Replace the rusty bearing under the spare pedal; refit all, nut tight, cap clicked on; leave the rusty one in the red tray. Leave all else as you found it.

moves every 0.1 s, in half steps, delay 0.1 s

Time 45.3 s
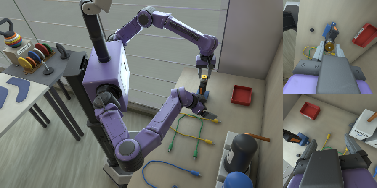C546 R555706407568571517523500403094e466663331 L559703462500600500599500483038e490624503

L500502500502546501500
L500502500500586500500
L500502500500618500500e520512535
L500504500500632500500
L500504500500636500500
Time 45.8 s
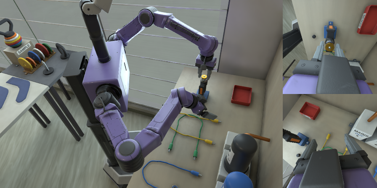C546 R555706407569571517523500403094e466663331 L559703462500600500574500433038e492626507

L500502500500638500500
L500500500500638500500e522522539
L500500500500638500500
L502500501500638500500
L502500501500638500500
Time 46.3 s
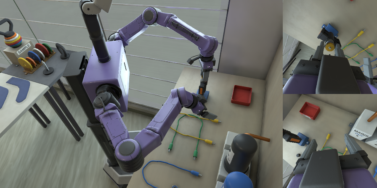C546 R555706407568571517523500403094e466663331 L559704461500600500485500401038e497631515

L500498500500638500500e520530533
L498498499500636500500
L499500502500636500500
L500500503500638500500e518536526
L500500500500638500500
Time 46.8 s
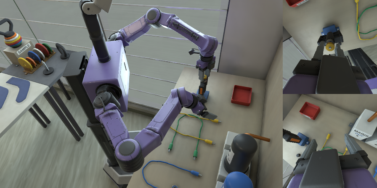C546 R555706407568571517523500403094e466663331 L559704462500600500410500457038e500637520

L500500500500638500500
L500500500500638500500e516536519
L500500500500638500500
L500500500500638500500
L500500500500638500500e514542515
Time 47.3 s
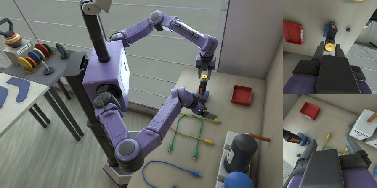C546 R555706407568571517523500403094e466663331 L559704461500600500414500552038e503644524

L500500500500636500500
L500500500500636500500
L500500500500638500500e509536508
L499500502500630500500
L500500503500594500500
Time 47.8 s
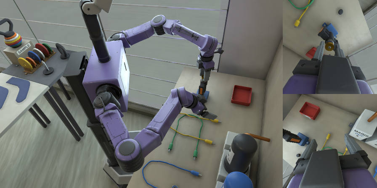C546 R555706407568571517523500403094e466663331 L559704461500600500494500600038e506652526

L502500501500552500500
L500500500
L500500500500506500472
hold
hold
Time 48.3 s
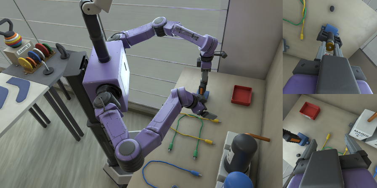C546 R555706406568571517523500403094e466663331 L559704461500600500518500598028e506653526

hold
L500498503500492500500
L500498503501456498500e497492500
L500496503501414498500
L500496503500382500500
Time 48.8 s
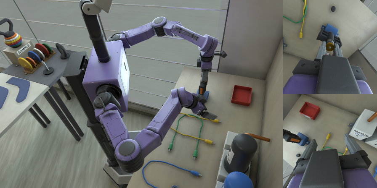C546 R555706406568571517523500403094e466664331 L559704461500600500498500600028e506652526

L500494503500366500500e490462494
L500494503501362498500
L500494503501360498500
L500494503500360500500e488460487
L500494503500360500500
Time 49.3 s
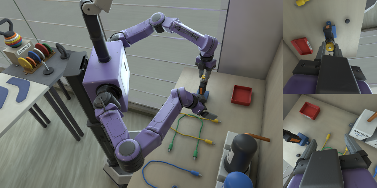C546 R555706407568571517523500403094e466663331 L559704461500600500418500557028e504644524

L500494503500360500500e487464484
L500494503500360500500
L500494503500360500500
L500494503500360500500e485466477
L500494503500360500500
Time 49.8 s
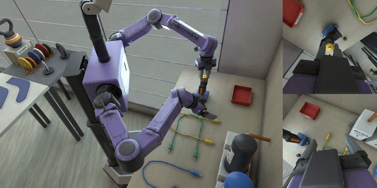C546 R555706406568571517523500403094e466663331 L559704461500600500407500463028e500637521

L502494501500360500500
L502494501500360500500
L503494503500360500500e482470469
L503494503500360500500
L503494503500360500500
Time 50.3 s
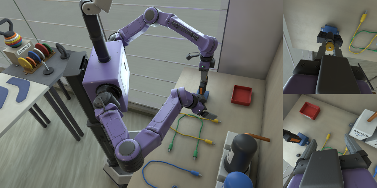C546 R555706406569571517523500403094e466663331 L559704461500600500480500402028e497631515

L502494504500360500500e479476466
L502494504500360500500
L502494504500360500500
L502494504501362498500
L502494504501362498500e480484462
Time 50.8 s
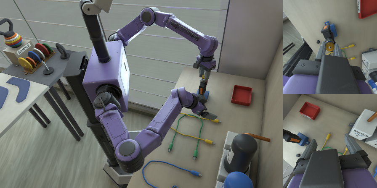C546 R555706406568571517523500403094e466663331 L559703461500600499570500429028e492626508

L502494504501368498500
L502496504500404500500
hold
hold
L502498504501494498500
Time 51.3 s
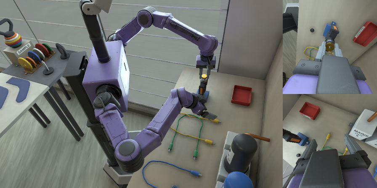C546 R555706406568571517523500403094e466663331 L559703461500600499598500482028e490625503

hold
hold
hold
L502492504
L500482503
L500472503
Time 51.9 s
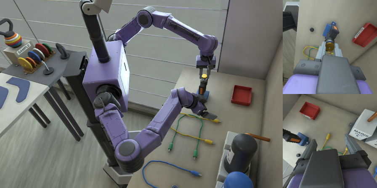C546 R555706406568571517523500403094e466663331 L559702461500600500599500483028e489624503

L498464506
L479458519502510501500
L456456536502520501500
L426470553500526500500
L407490565500530500500e438432573
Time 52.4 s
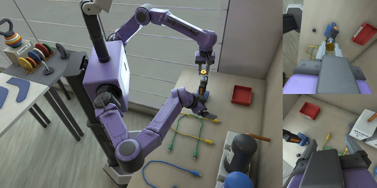C546 R555706407568571517523500403094e466663331 L555695465500600500597500477028e484617507

L404526566500530500500
L415562559500534503500
L438596545500536503500
L458616530500538503500
L476626516502536501500e541530511
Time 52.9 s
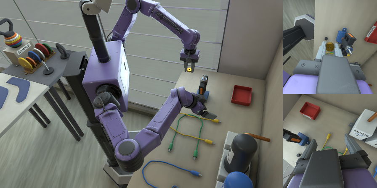C546 R555706407569571517523500403094e466664331 L539704476500600500590500456028e478611518

L485630508500534500500
L492632503500532500500
L496632502498530499500
L499622502498528499500
L500608500498524499500
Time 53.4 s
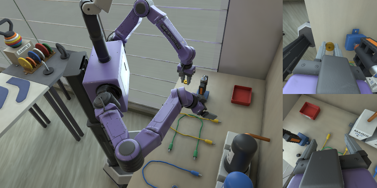C546 R555706407568571516523500403094e466663331 L536731478500600500577500436028e489621516

L500580500
L500552500501508498500
L499526502
L498510499500500500518
L500502500500500500500
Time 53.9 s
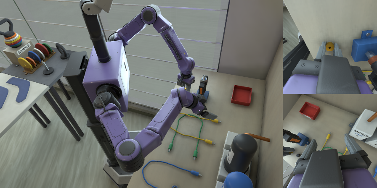C546 R555706407568571516523500403094e466663331 L537745478500600500571500429028e494627514

hold
hold
L500500500
hold
hold
L500468500500508500500e492486519
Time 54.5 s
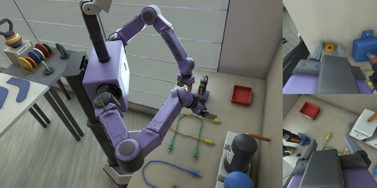C546 R555706407568571517523500403094e466663331 L537745478500600500571500429046e494627514

L500436500500516500500e480470533
L500396500500526500500e465454547
L499376502500534500500
L500362500500538500500
L503358497500540500500
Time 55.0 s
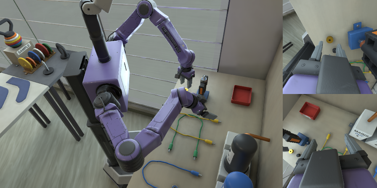C546 R555706407568571517523500403094e466663331 L537726478501600500557500418046e487619522

L509360492500544500500e462468544
L519366487502546501500e476482535
L536380476502546501500
L555396460500544503500
L578430443500542503500
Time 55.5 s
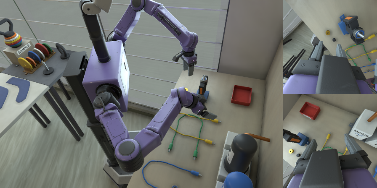C546 R555706407569571516523500403094e466663331 L542699474501600500529500404046e483615527

L595462429499540502500
L593504432500540500500
L578534443500540500500
L550554463500538500500
L526560482498536499500
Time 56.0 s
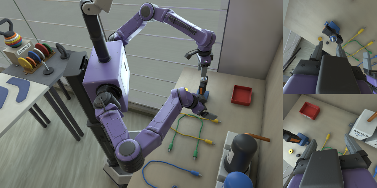C546 R555706406568571516523500403094e466663331 L558699462499600501501501400046e494628515

L509560492498532499500e523534504
L501554498500528497500
L500538500498520499500
hold
L500506500500504500500
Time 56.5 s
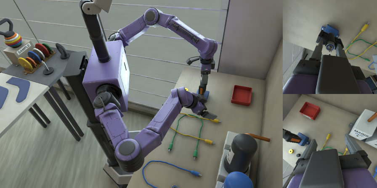C546 R555706407568571517523500403094e466663331 L559708462500600500483500401046e498633515

L498500499500500500464
hold
L500500500
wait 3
L500492503500484500500
L500484503500462500500
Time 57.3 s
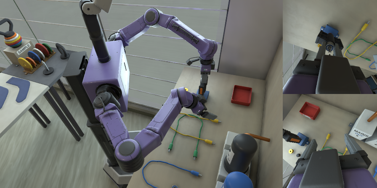C546 R555706406568571517523500403094e466663331 L559709461500600500483500401028e498633515

L500482503500424500500
L500480503501390498500e481476473
L500480503501366498500
L500480503501356498500
L500482503501354498500
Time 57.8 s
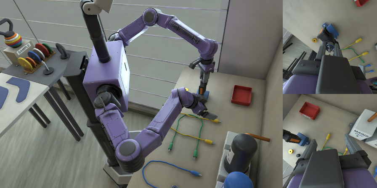C546 R555707406568571516523500403094e466663331 L559708461499600500545500411028e495629510

L500482503501352498500e476478461
L500484503501352498500
L500482503501358498500
L500476503501398498500
L500468503501444498500
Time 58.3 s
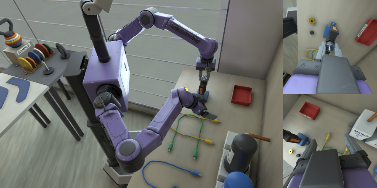C546 R555706406568571517523500403094e466663331 L559706461499600500600501491028e490625502

L500458503
L500458503
L499462502
L500462503500502500500
L492458519500512500500
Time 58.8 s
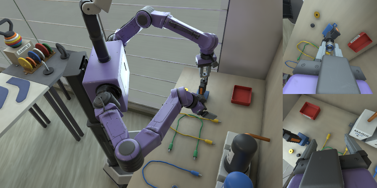C546 R555706407568571517523500403094e466663331 L559698462500600500600500507028e488623501

L481458541500526500500
L466468574500538500500e471452568
L457486600500544500500e466450586
L453514607500546500500e468458593
L457538600502548501500
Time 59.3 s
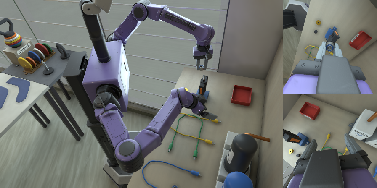C546 R555706407568571517523500403094e466663331 L554693474501600500599499486028e482614515

L466558576502546501500
L476570553502546501500
L483582535502546501500
L488594524500546500500
L493606515500546500500e540538524
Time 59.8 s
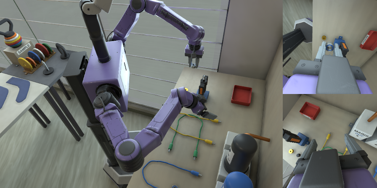C546 R555706407568571517523500403094e466663331 L548706487500600500589500454028e483615525

L497616510500548500500
L499626504500548500500
L499630502500548500500
L498622499500544500500
L498608499498538499500e544560501
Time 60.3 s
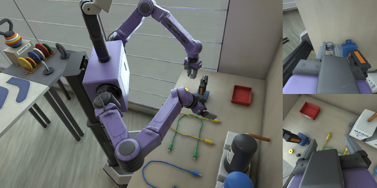C546 R555706407568571516523500403094e466663331 L548731489500600501569501427028e493626526

L500580500498526499500
L499552502
L499526502
L500510500500500500518
hold
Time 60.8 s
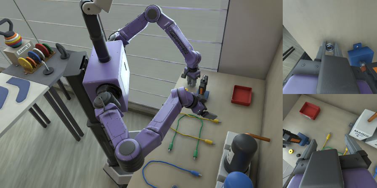C546 R555706407568571516523500403094e466663331 L548744489500600500557500418028e498633526

L500500500
hold
hold
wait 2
L498470499
L500438500
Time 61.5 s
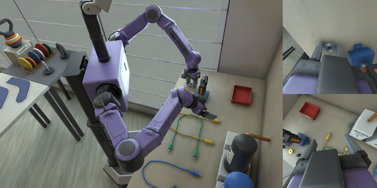C546 R555706407568571517523500403094e466663331 L548744489500600500558500418046e498632526

L500402500
L498380499500498500500e455444522
L500366497e452444522
L501362496e452448519
L505362488e457454508
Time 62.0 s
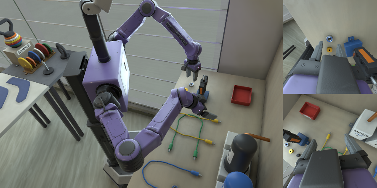C546 R555706407568571517523500403094e466663331 L548723489500600500558500419046e489621530

L510364477500498500500e464464496
L519376453e481478473
L529396430502498501500e500494450
L541430403502498501500e522516424
L548466388502498501510
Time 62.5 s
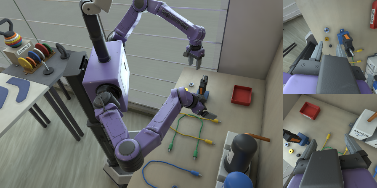C546 R555706407569571516523500403094e466663331 L551697481500600500559500420046e486617524

L547506390500498500500
L540538408
L525564440
L512578471
L505586491
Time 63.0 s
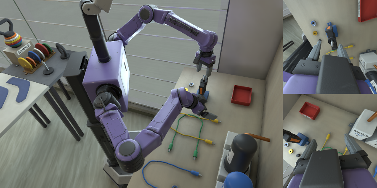C546 R555706406568571516523500403094e466663331 L559701462500600501560501420056e493627509

L501588498
L500580500e518528500
L500566500
L500542500
hold
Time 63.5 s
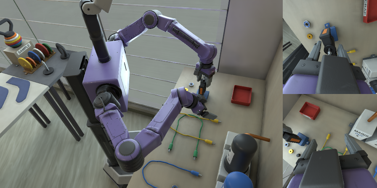C546 R555706407568571517523500403094e466663331 L559717461500600500560500420056e497632508

hold
L497502500500500500460
L500500500500500500460
L500500500500500500473
hold
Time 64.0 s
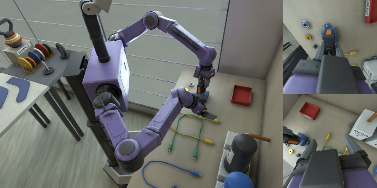C546 R555706407568571517523500403094e466663331 L559719462500600500560500420035e497632508

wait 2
L500480500
L500458500
L500430500
L497412500
L499402502
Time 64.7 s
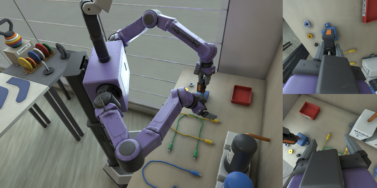C546 R555706407568571517523500403094e466663331 L559710462500600500560500420035e495629509

L500400500
L500400500e485478505
R498500506500500500466 L498404506
R491502532500496500500 L486424535
R484504565500492500500 L471448570
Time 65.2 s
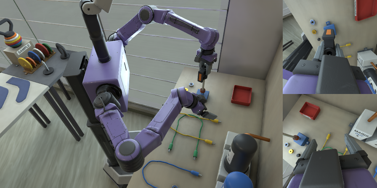C546 R555706408568571517524500403064e466663332 L559690463500600500560500420035e491623511

R477506601500488500500 L460474602
R470506627498484499500 L453488620
R466508642498482499500e587484561 L450496626e448460603
R466510645500482500500e589486571 L450500623
R472516644500482500500e592492584 L455500611
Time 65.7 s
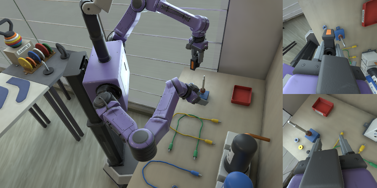C546 R549708432567571523534500406060e481660342 L550687486501600500560500420035e481613530

R484526642501482498500e588498591 L462500591
R510546627501484498500e581514593 L475500560
R535566609e573528594
R552574578e556538577
R553568548
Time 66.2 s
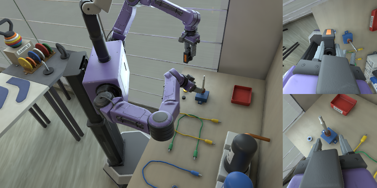C546 R552718457564571529542500409060e498662361 L545687498500600500560500420035e475612539

R537546524 L500500500
R521524510
hold
hold
hold
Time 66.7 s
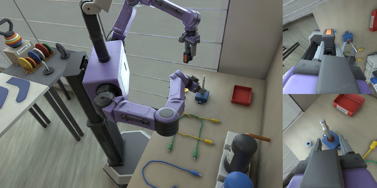C546 R557723461564571530542500409060e501666365 L545687498500600500560500420035e475611539

hold
hold
hold
hold
R507510504500500500486
R516520506
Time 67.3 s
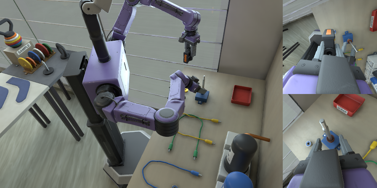C546 R557724460564570530542500409047e501666365 L545687498500600500560500420035e475611539

R523528510
R526528509
R518520507
hold
hold
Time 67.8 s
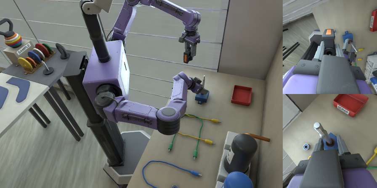C546 R561729462564571530542500409046e502668368 L545687498500600500560500420035e475611539

R500500500500500500464
hold
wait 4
R500490500
R500478500
R500466500
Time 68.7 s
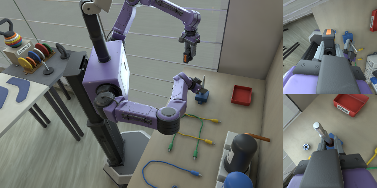C546 R561729462564571530542500409029e502668368 L545687498500600500560500420035e475611539

R500448500
R500428500e493472489
R500412500e492466488
R500402500e491458489
R498386499e489452491
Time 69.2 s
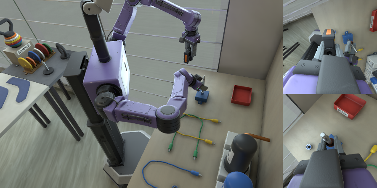C546 R561720462563572530543500409029e501662367 L545687498500600500560500420035e475612539

R498382499e490454494
R498382499e490456497
R498386499e489454498
R504392498e490456502
R534416495e496472507
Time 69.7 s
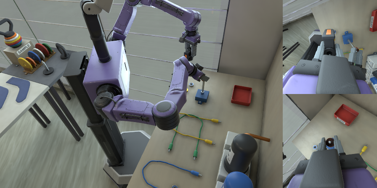C546 R561698462564571530542500409029e499653366 L545687498500600500560500420035e475612539

R573450491500498500500e507492519
R610482489
R629508484
R626538479501498498500
R616564475e524556534
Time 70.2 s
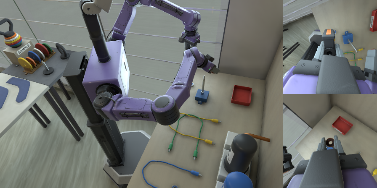C546 R579691460563571530543500410029e502654372 L545687498500600500560500420035e475611539

R600590472500498497500
R587608469 L498498499
R575622467498496499500
R567626468e513566524
R556616472e509570529 Le500500500
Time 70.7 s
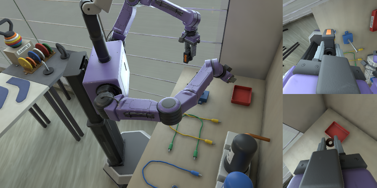C546 R598710454563571531545500411029e506667377 L545687498500600500560500420035e475612539

R545598475e506556526
R527566484e503538518
hold
hold
R498504499
